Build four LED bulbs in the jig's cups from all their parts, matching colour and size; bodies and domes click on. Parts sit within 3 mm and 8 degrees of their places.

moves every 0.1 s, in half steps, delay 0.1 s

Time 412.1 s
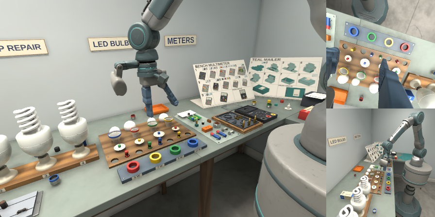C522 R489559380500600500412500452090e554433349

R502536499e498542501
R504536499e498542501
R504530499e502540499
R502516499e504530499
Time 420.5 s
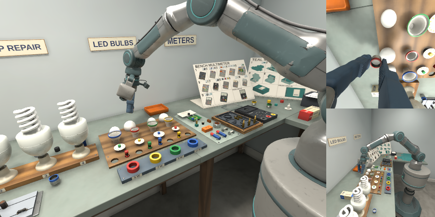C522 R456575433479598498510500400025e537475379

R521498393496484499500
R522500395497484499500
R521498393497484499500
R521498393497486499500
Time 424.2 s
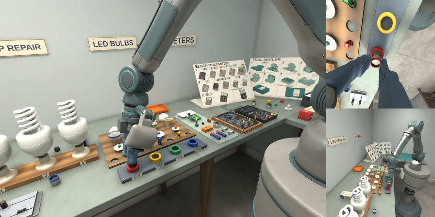C522 R472584351484598485549495413025e543451343

R503520501
R503520501
R502512499
R504510499
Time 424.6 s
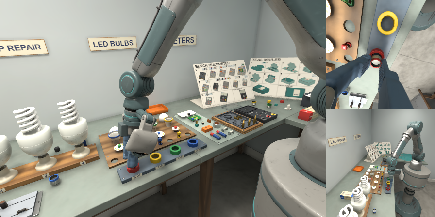C522 R472588351484598485549495413025e541453344

R504510499
hold
hold
hold
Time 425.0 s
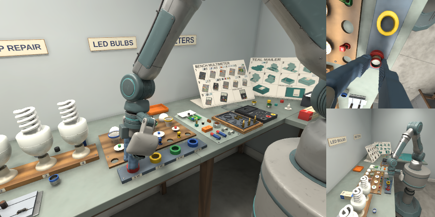C522 R472590351484598486549495413025e540454344

R502500499
R502498499500500500510
R504498499500500500508
hold
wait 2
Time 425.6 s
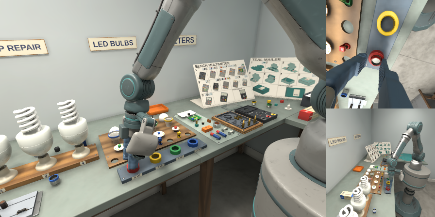C522 R472590351484598486549495413034e540454344

R503496497
R505492494
R503478497
R497464499
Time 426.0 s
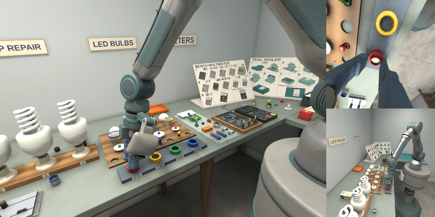C522 R472589351484598486549495413033e541453344

R481456500504496499500
R464458499508488498500
R460472498513480496500
R466486498519474494500
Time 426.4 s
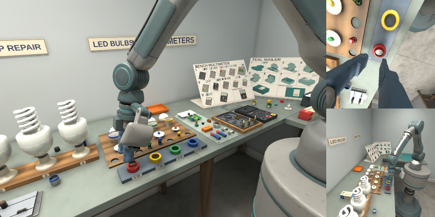C522 R468581351485598488553497415033e543452342

R468492499521470493500
R465492501520470492500
R461492502520470492500
R458494500521470493500
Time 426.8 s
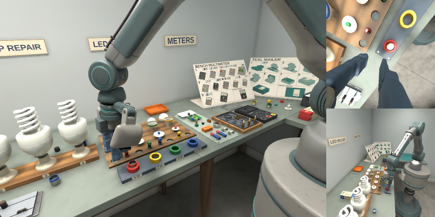C522 R460579351492600500570505428033e537455338

R456494499521470493500
R454496500521470493500
R452496500521470493500
R454494500521470493500
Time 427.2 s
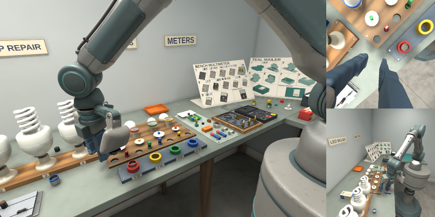C522 R450579351496599514584510447033e530461334

R454494500521470493500
R454494500521472493500
R452494500521472493500
R452494500521470493500
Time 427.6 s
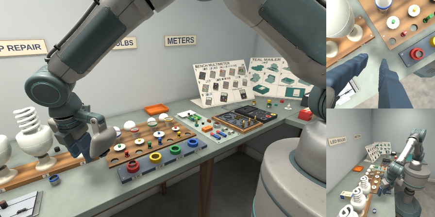C522 R439578351497596528594512469033e523469329

R454494500521470493500
R456494499521470493500
R458496499521470493500
R460498500521470493500
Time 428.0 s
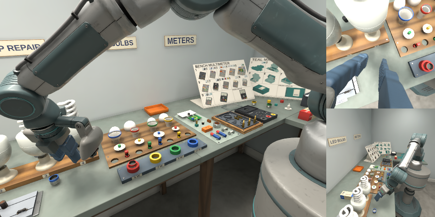C522 R428577351495591542599509493033e517477325

R465502501521470493500
R466506500521470493500
R462516499518476497500
R460530498512484498500
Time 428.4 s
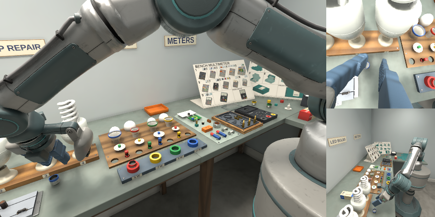C522 R420579351489584553599502517033e513484321

R472536498506492498500
R489532499
R500516500
hold
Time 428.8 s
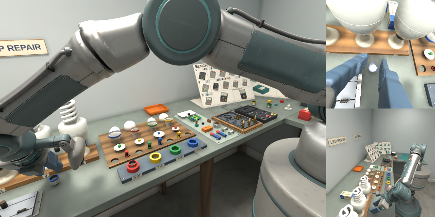C522 R413586351487581557597499524033e508494320

hold
hold
hold
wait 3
R503512501
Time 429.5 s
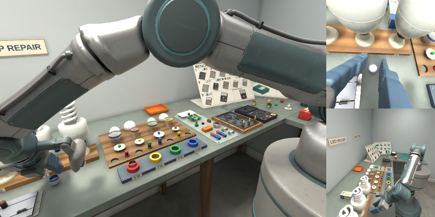C522 R413587351486581557597500524033e508494320

R501526504
R501530504503498501500
R502522499
R503512497500500500500
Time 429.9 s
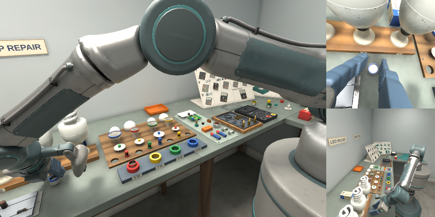C522 R413592352485581557597500525033e507497320

hold
hold
R504496499500500500481
hold
